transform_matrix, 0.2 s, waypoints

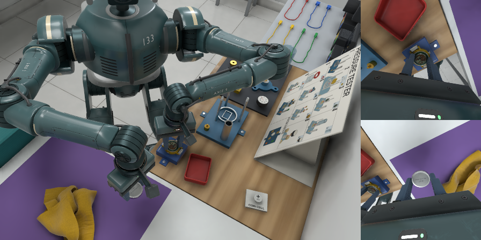R 519 -50 90, 0 0 -100, 59 -80 0, 46. L 377 90 46, 0 0 -100, 0 -100 0, 32. Base. Camera 857 -72 804, -59 21 -78, 24 97 8
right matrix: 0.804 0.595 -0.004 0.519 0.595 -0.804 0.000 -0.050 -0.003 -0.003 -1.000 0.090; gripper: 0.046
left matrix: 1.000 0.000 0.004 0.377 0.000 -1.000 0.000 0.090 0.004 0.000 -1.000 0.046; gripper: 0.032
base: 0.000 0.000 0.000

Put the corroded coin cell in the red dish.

right gripper: 0.037
left matrix: 1.000 0.000 0.003 0.377 0.000 -1.000 0.001 0.090 0.003 -0.001 -1.000 0.045; gripper: 0.014
